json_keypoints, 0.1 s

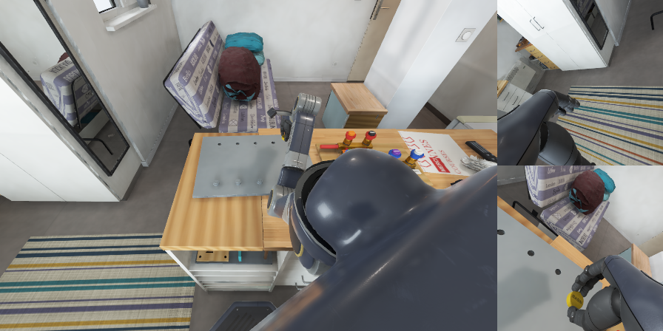R 428 -616 1033, 0 0 -100, 74 -67 0, 21, tips 15 28 124, 23 64 125, 6 64 126, -10 43 56, -22 42 51. L 422 329 1065, 0 0 -100, -100 0 0, 96, tips 15 12 123, 21 -106 124, 4 -106 125, -13 -107 122, -28 -104 102. Base. Head -45 48. Camera 89 -56 1549, 47 -47 -74, -71 -71 0
{"right": {"points": [427.5, -616.2, 1153.0, 412.5, -602.5, 1033.0, 442.8, -629.8, 1033.0], "thumb": [14.8, 28.1, 124.3], "index": [23.4, 63.7, 125.4], "middle": [6.2, 64.2, 125.5], "ring": [-10.3, 43.1, 55.6], "little": [-22.0, 42.0, 50.6]}, "left": {"points": [422.0, 329.5, 1185.1, 363.7, 329.4, 1065.2, 479.7, 329.4, 1064.9], "thumb": [15.0, 12.0, 123.1], "index": [21.1, -105.7, 124.2], "middle": [4.0, -106.2, 125.3], "ring": [-12.5, -106.9, 121.5], "little": [-28.2, -104.4, 102.2]}, "base": [0.0, 0.0, 0.000], "head": [-0.784, 0.837]}

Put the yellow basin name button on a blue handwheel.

{"right": {"points": [382.9, -644.3, 1162.4, 373.0, -635.3, 1042.4, 392.4, -652.9, 1042.3], "thumb": [16.2, 42.2, 120.4], "index": [22.3, 56.8, 123.4], "middle": [5.5, 57.4, 123.1], "ring": [-10.6, 43.4, 55.5], "little": [-21.6, 42.0, 50.5]}, "left": {"points": [422.1, 329.7, 1185.0, 363.7, 329.6, 1065.2, 479.7, 329.6, 1064.9]}, "base": [0.1, 0.1, 0.000]}
